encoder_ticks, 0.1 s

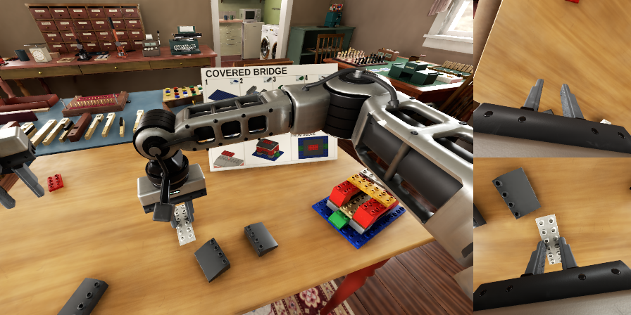R joints 93 12 -97 96 -88 82 77, 395 20 46, 0 1 -100, -13 99 1, 25. L joints 85 54 -72 93 -92 104 61, 473 297 122, 0 0 -100, 40 -92 0, 33. Torso joints 300. Base. Camera 123 -24 406, 76 -22 -62, -28 -96 0
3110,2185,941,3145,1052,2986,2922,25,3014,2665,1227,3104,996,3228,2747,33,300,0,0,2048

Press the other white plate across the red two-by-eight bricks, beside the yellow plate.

3130,2301,946,3255,1061,3002,2903,15,3014,2665,1227,3105,996,3229,2747,33,300,0,0,2048
